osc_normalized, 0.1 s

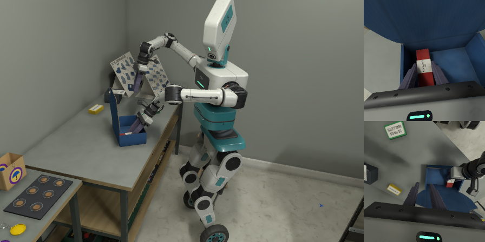R 476 -240 1052, 23 0 -97, -1 100 -1, 35. L 533 -52 834, 63 5 -77, 9 -100 1, 46. Base. Camera 703 1317 1663, -30 -84 -46, -95 29 9

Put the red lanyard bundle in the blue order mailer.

[0.000, 0.000, 0.000, 0.000, 0.000, 0.000, 0.45, 0.000, -0.001, -0.023, 0.000, 0.000, 0.000, 0.30, 0.000, 0.000, 0.000]
